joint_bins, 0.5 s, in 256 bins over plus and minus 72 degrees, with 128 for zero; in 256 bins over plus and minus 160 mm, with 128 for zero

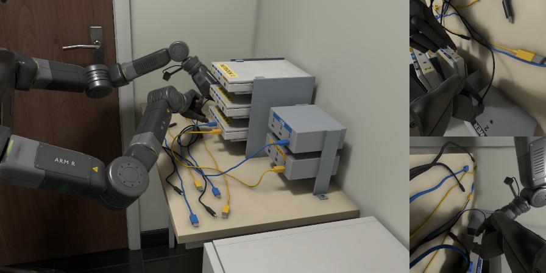R joints 73 0 -61 78 29 -47 -36, 654 163 78, 82 4 -58, 1 100 8, 6, tips 15 31 125, 15 62 125, 6 43 74, -10 40 66, -21 39 59. L joints 75 32 -33 65 60 -68 -106, 758 301 92, 80 26 -54, -1 91 42, 0, tips 15 -36 124, 16 -56 125, 7 -43 71, -10 -41 63, -21 -39 57. Torso joints 164. Base. Camera 330 -893 576, 27 85 -46, 96 -28 4

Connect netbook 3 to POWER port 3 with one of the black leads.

128 128 128 128 128 128 128 17 128 128 128 128 128 128 128 128 128 128 128 128 128 128 128 130 126 127 124 127 129 127 0 129 126 128 128 128 129 128 128 124 128 128 125 128 127 125 128 128 128 128
